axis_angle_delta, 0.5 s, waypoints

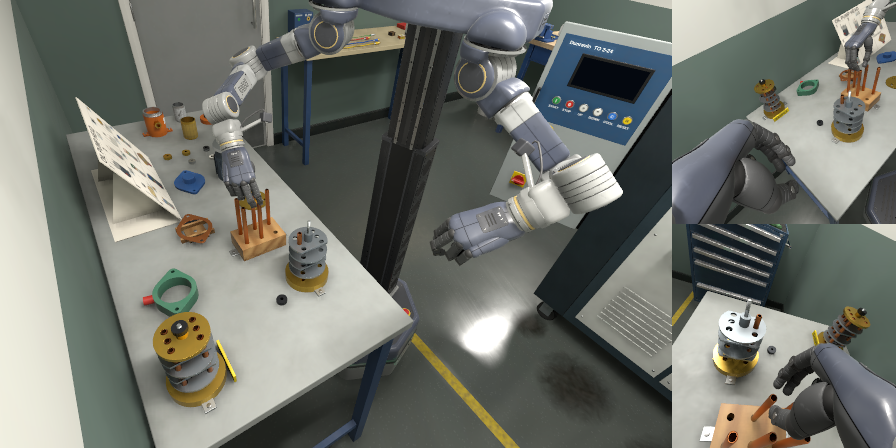R 429 -174 1009, -18 15 -97, 64 76 0, 19, tips 15 30 124, 24 64 125, 6 64 125, -10 40 66, -22 39 60. L 422 330 1151, -22 -26 -94, -77 64 -1, 16, tips 15 -32 124, 24 -62 126, 7 -63 125, -10 -40 66, -21 -39 59. Base. Camera 958 414 1613, -64 -40 -66, -59 81 8

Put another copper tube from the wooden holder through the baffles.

right position: -0.3 0.3 -2.0; rotation: -0.09 0.09 0.99 0.6; thumb: 0.0 0.0 0.0; index: 0.0 0.0 0.0; middle: 0.0 0.0 0.0; ring: 0.0 0.0 0.1; little: 0.0 0.0 0.1
left position: 0.0 0.0 0.0; gripper: 1.6; thumb: 0.0 0.0 0.0; index: 0.0 0.0 0.0; middle: 0.0 -0.1 0.0; ring: 0.0 0.0 0.0; little: 0.0 0.0 0.0
base: 0.0 0.0 0.0
